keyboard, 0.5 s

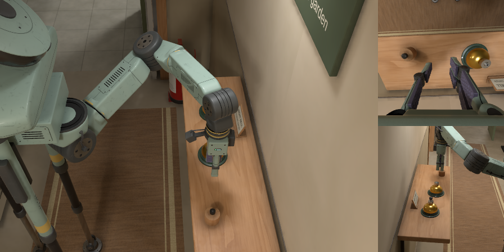R 81 930 703, 0 100 0, -2 0 100, 41. Camera 1049, 1 74 68, 100 -1 0

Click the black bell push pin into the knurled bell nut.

> a5 f13 s95
